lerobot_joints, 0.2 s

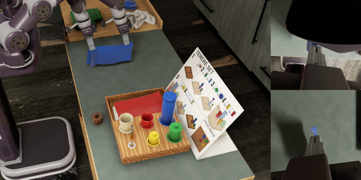R joints -22 53 5 74 -14 40 31, 575 -20 178, 20 -8 -98, 1 -100 9, 2. L joints -30 4 57 87 13 18 20, 396 -25 178, 18 -19 -97, 1 -98 19, 2. Torso joints 721. Base. Camera 232 -1383 1158, 20 70 -68, 96 -26 2
{"right_j1.pos": -21.8, "right_j2.pos": 52.6, "right_j3.pos": 5.4, "right_j4.pos": 73.9, "right_j5.pos": -13.7, "right_j6.pos": 39.6, "right_j7.pos": 30.6, "right_grip.pos": 2, "left_j1.pos": -30.4, "left_j2.pos": 4.3, "left_j3.pos": 56.6, "left_j4.pos": 87.2, "left_j5.pos": 12.9, "left_j6.pos": 17.7, "left_j7.pos": 20.2, "left_grip.pos": 2, "t1.pos": 720.8, "forward.pos": 0.0, "left.pos": 0.0, "turn_left.pos": 0.0}

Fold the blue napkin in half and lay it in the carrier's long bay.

{"right_j1.pos": -19.2, "right_j2.pos": 51.9, "right_j3.pos": 5.9, "right_j4.pos": 74.6, "right_j5.pos": -16.4, "right_j6.pos": 39.3, "right_j7.pos": 29.9, "right_grip.pos": 0, "left_j1.pos": -32.6, "left_j2.pos": 6.8, "left_j3.pos": 56.7, "left_j4.pos": 82.8, "left_j5.pos": 18.6, "left_j6.pos": 17.6, "left_j7.pos": 17.5, "left_grip.pos": 0, "t1.pos": 720.8, "forward.pos": 0.0, "left.pos": 0.2, "turn_left.pos": 0.0}
